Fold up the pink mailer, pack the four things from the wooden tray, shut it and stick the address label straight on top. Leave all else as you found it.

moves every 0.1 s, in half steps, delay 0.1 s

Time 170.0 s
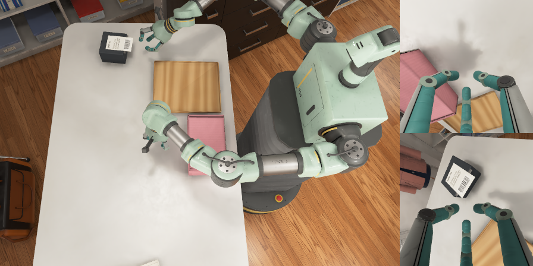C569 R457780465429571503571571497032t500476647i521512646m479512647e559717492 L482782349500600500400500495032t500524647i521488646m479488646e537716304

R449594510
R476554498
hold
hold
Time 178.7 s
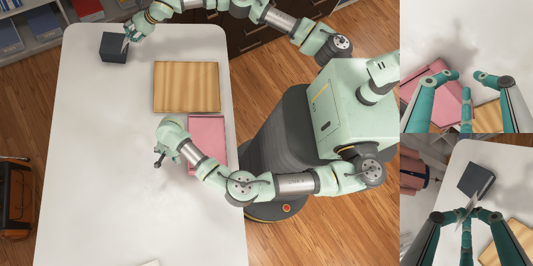C569 R447762455438579504578562495000t500492645i507504644m495504645e554708456 L493782335500600500400500496032t500524647i521488646m479488646e548716290

hold
hold
hold
hold
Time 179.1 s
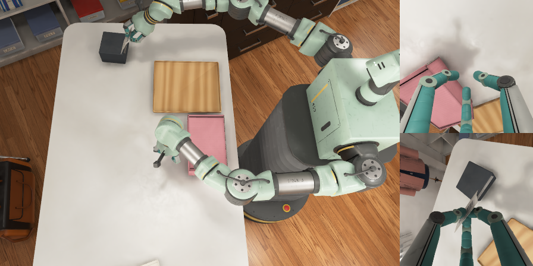C569 R446763457439579504579561495000t500492645i507504644m495504645e554708456 L492782337500600500400500496032t500524647i521488646m479488646e547716291

R531494466 L510486467502504500500
R550498439500498500500 L512476441504510500500
R570500415 L521470425510524501500
R583500400500496500500 L539474433518546503500
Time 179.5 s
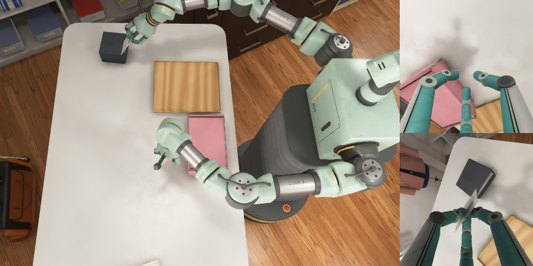C569 R450763451439579504579562495000t500492645i507504644m495504645e557705461 L493780331500600501400500499032t500524647i521488646m479488646e549715283

R590500388 L554480448526568508500
R595500384500496500500 L561486464529582510500
R595500382 L562490476531586514500
R594502386 L561492486533586518500
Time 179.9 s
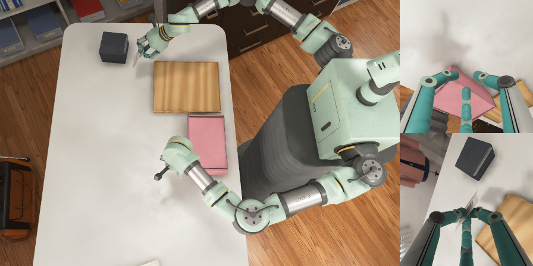C569 R464763433438579503578562497000t500492645i507504644m495504645e561700466 L501777323499599515407493536032t500524647i521488646m479488646e555716264

R593502384498496498500 L561494490532584522500
R593502384 L563496490532584526500
R593502384500496500500e478482466 L563496490532582530500
R593500384500496500500e473480456 L563496488532580534500
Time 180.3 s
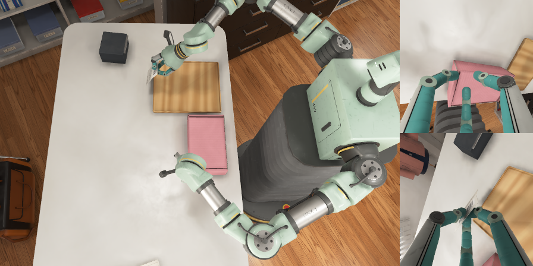C569 R479764414438579501579562498000t500492645i507504644m495504645e560697464 L511776322498594534436473572032t500524647i521488646m479488646e563720250

R593500384500496500500e468480446 L561494490531578538500
R592502386500496498500 L561496490531578542500
R592500386500496500500 L553496492527566538500
R592502386500496500500 L534496494518542525500
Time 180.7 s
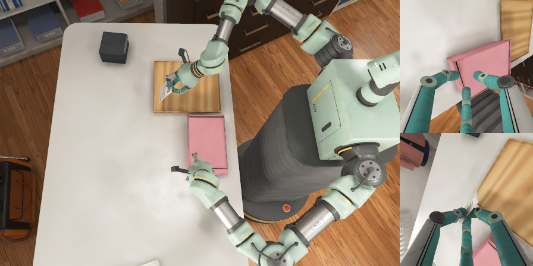C569 R494765395438579500579562500000t500492645i507504644m495504645e555694455 L521776321497586551481450584032t500524647i521488646m479488646e573726239

R592502386500496500500
R592502386e459484399
R590502388500496500500e462486387
R592500388e467484377
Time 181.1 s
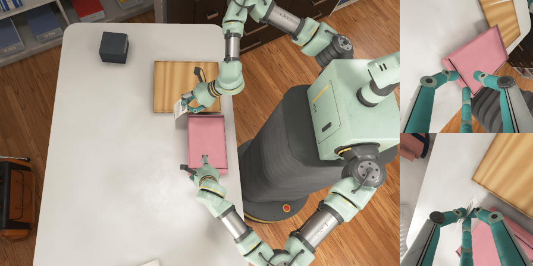C569 R509765376438579499579562501000t500492645i507504644m495504645e548691439 L524776321497583556497444583032t500524647i521488646m479488646e575727238

R592502388500496500500
R594502386
R581502404
R553500438500498498500
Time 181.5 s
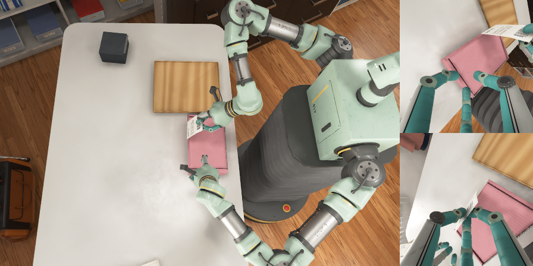C569 R524766357438578498578562503000t500492645i507504644m495504645e544690417 L524776321498583556496444583032t500524647i521488646m479488646e575727238

hold
hold
R504498504
hold
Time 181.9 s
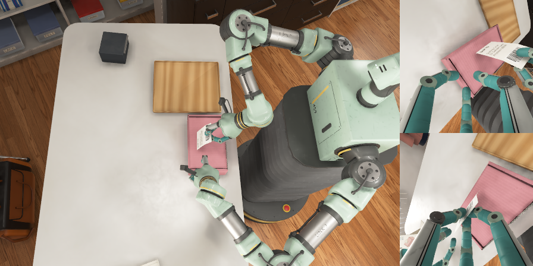C569 R528766351439579498579561503000t500492645i507504644m495504645e544690413 L524776321498583556496444583032t500524647i521488646m479488646e575727238

hold
L504498500
R502498502
R500498506
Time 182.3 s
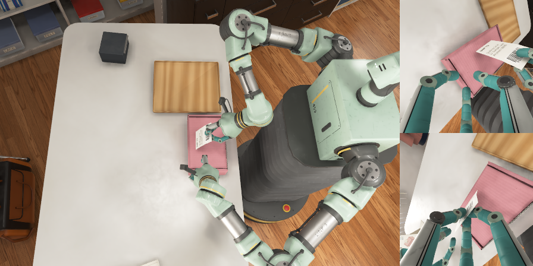C569 R529766351439579498579561504000t500492645i507504644m495504645e544690413 L524776321498583556496444583032t500524647i521488646m479488646e575727237

L504498504
hold
hold
hold
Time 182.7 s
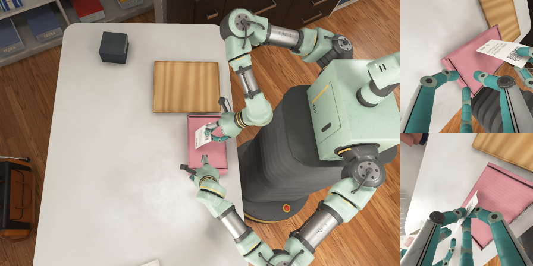C569 R528766352439579498579561504000t500492645i507504644m495504645e544690413 L524776321498583556496444583032t500524647i521488646m479488646e575727238

R502506500500498498500
R502516500500498496500
R502524500501496492500
R504526500501496492500
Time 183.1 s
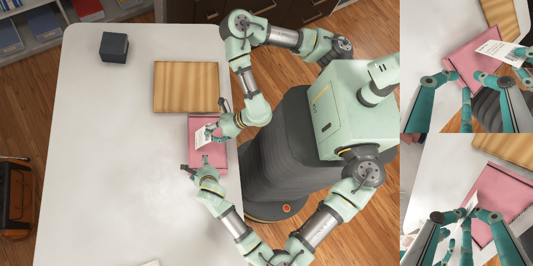C569 R528769352440580497580560505000t500492645i507504644m495504645e544692414 L524776321497583556496444583032t500524647i521488646m479488646e575727237

R516526501
R528526502
R536528503
R538530503 L503498508
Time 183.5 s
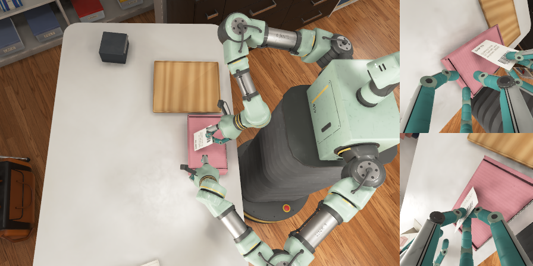C569 R531773352442582497581558506000t500492645i507505644m495504645e543695413 L524776321498583556496444583032t500524647i521488646m479488646e575727238

R534532504 L501504540
R530536504 L498512580
R526538504 L496518612
R522542506 L495522624
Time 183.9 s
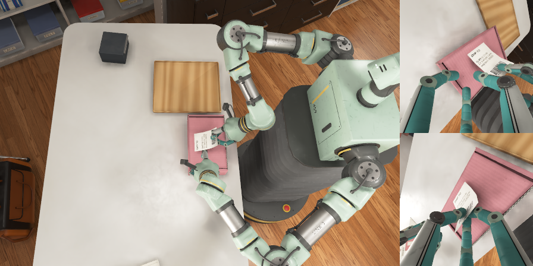C569 R536779352442582497581558506000t500492645i507505644m495504645e542700409 L523778330498583556496444583032t500524647i521488646m479488646e570729244

R516542503e497530482 L496536616
R512542503e497526486 L499550598500502500500
R508528501 L499550564
L502542532500500502500
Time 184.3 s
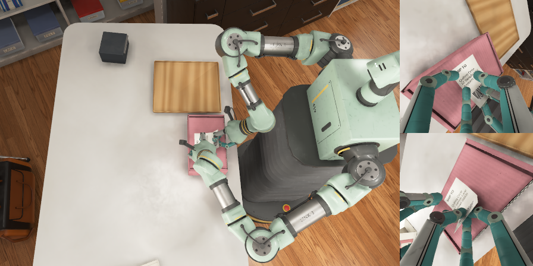C569 R538786352442582497581558506000t500492645i507505644m495504645e542704406 L523785347499583556497444583032t500524647i521488646m479488646e563734256

R504504500 L501530510
L504526502
hold
hold
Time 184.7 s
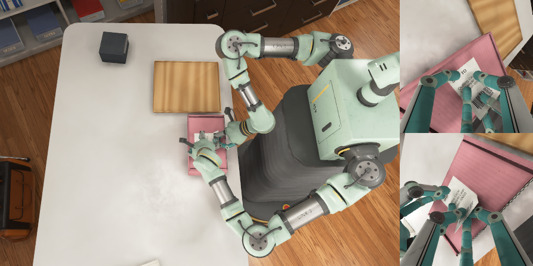C569 R539787352442582497581558506000t500492645i507504644m495504645e542704406 L522788348497583556497444583029t500524647i520491645m480491645e563736257

Li501496502m499496502
Lm499495503
Rt500507497 Li501494503m499494503
Lm498493503
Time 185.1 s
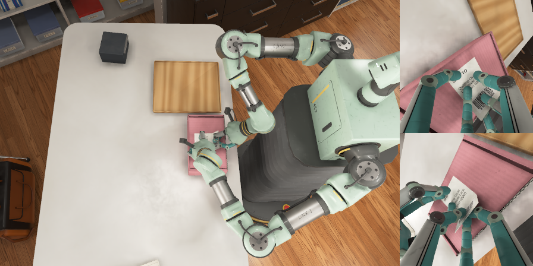C569 R539787352442582497581558506000t500492645i507504644m495504645e542704406 L522789348497583556497444583028t500524647i520492645m481492645e563736257

Rt500503498i497498498m504497498 Li502492504m498492503
Rt500500499i500500501m501500500 Lm497491503
Rt500498500i501501500m499501500 Li503491503m497491503
Rt500497500i502501500m498501500 Li504491503m497490503
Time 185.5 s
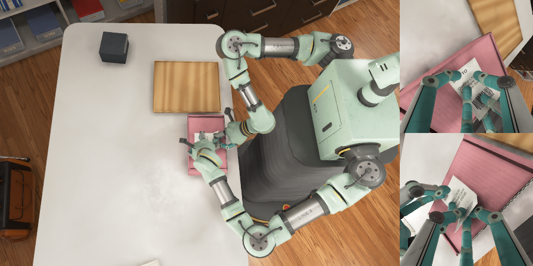C569 R539787352442582497581558506002t500490646i508505645m494505645e542704406 L522788348497583556497444583028t500524647i519491646m480491646e563736257

Rt500497500i503502500m496502500 Li504490503
Rt500494500i505502500m493504500 Lm497490502
Ri505502501m492504501 Li505490503m496489502
Rt500496500i504502501m491504501 Li505489503
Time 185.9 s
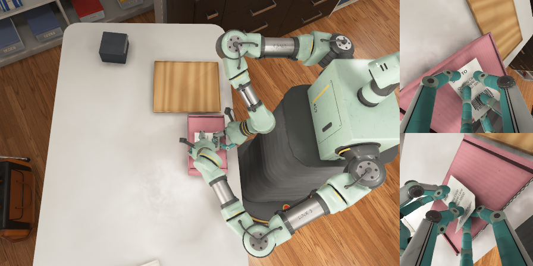C569 R539787352442582497581558506013t500485646i512507645m488508645e542704406 L522788349497583556497444583029t500524647i519490646m480490646e563736257

Rt500498501m493503502 Lm496489503
Ri502501501m495502501 Li506489504
Rt500499501 Lm495489503
Li507489504
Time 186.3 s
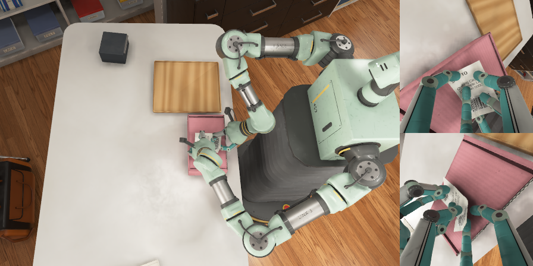C569 R539787352442582497581558506021t500482647i515509646m482511647e542704406 L522788349497582556497443582029t500524647i519489646m480489646e563736257

Rm499499500 L504516500m495489503
Rm500499501 Li507488504
Li508488504m494489503
Rm501499500
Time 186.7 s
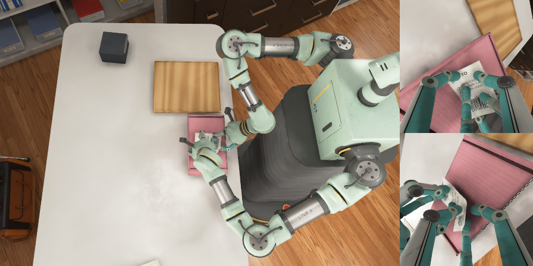C569 R539787352442582497581558506022t500482647i515509646m481510647e542704406 L522788349497582556497443582029t500524647i519489646m480489646e563736257

Rm502499500 Li509488504m494488503
hold
R500498502m502499500 Li509487504m493488503
R498498504m502499499 Li510487504
